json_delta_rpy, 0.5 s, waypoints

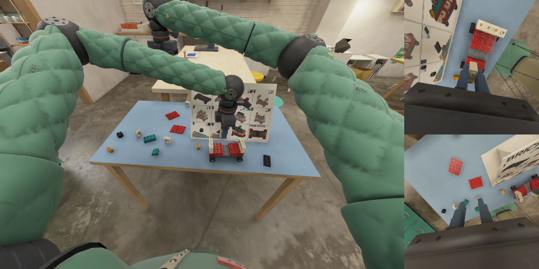R 766 237 322, -1 0 -100, -21 -98 0, 29. L 590 -38 129, 0 1 -100, -98 -19 0, 14. Base. Head 6 43. Camera 147 11 540, 72 8 -69, 11 -99 0

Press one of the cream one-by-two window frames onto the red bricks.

{"right": {"position": {"x": 0.5, "y": 0.2, "z": -0.6}, "rotation": {"roll": 0.0, "pitch": -0.3, "yaw": 0.1}}, "left": {"position": {"x": 8.6, "y": -46.4, "z": -41.5}, "rotation": {"roll": -0.3, "pitch": -0.4, "yaw": -3.4}, "grip": 0.00}}
